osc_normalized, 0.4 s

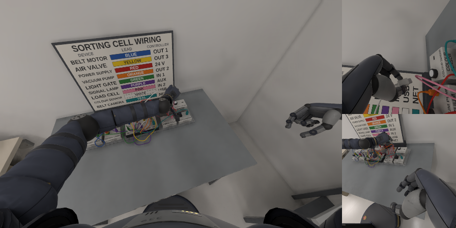R 343 -413 1155, -41 64 -65, 91 35 -22, 16, tips 15 25 124, 15 68 125, 7 44 74, -10 40 66, -21 39 59. L 704 1 979, 69 25 -68, -59 73 -33, 4, tips 16 -33 124, 16 -59 126, 7 -45 63, -10 -43 56, -22 -42 51. Base. Head 0 50. Camera 127 0 1496, 64 0 -77, 0 -100 0

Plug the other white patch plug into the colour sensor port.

[0.000, 0.000, 0.000, 0.000, 0.000, 0.000, 0.68, 0.000, 0.000, 0.000, 0.000, 0.000, 0.000, 0.000, 0.000, 0.000, 0.000, 0.000, 0.000, 0.000, 0.000, 0.000, 0.244, -0.445, -0.128, 0.473, -0.011, -0.432, 1.00, 0.000, 0.000, 0.000, 0.000, 0.000, 0.000, 0.000, 0.000, 0.000, 0.000, 0.000, 0.000, 0.000, 0.000, 0.000, 0.000, 0.000, 0.000, 0.000, 0.000]
